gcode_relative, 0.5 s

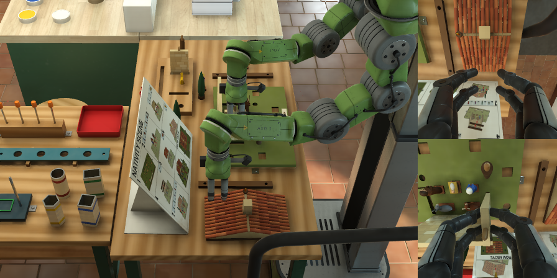R 417 -22 145, 0 0 -100, 1 100 0, 6, tips 18 -12 145, 18 9 144, -18 10 144, -18 -12 146. L 480 297 156, -1 1 -100, 1 100 1, 34, tips 18 25 146, 18 -25 146, -18 -25 146, -18 25 146. Base. Camera 516 1298 1383, -1 -70 -71, -100 0 1

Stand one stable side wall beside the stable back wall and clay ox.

T1 G91 G1 X-0.6 Y0.8 Z-0.9 A0.0 B0.0 C0.0 S0.0
T2 G91 G1 X0.0 Y0.0 Z0.0 A0.0 B0.0 C0.0 S33.3
